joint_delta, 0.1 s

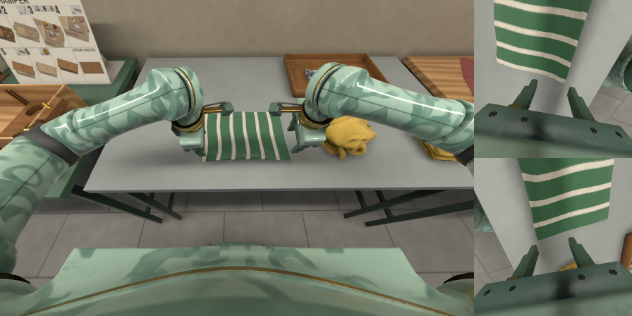R joints 80 45 -73 127 106 -120 24, 451 -168 892, 23 -1 -97, 97 6 23, 60. L joints 73 30 -67 124 112 -139 48, 440 103 892, 22 0 -97, -97 -6 -22, 60. Torso joints 254. Base. Head 0 60. Camera 168 0 1272, 50 0 -87, 0 -100 0

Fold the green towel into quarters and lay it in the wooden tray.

R499467517428510501385500 L526490477477518519573500 B500500500
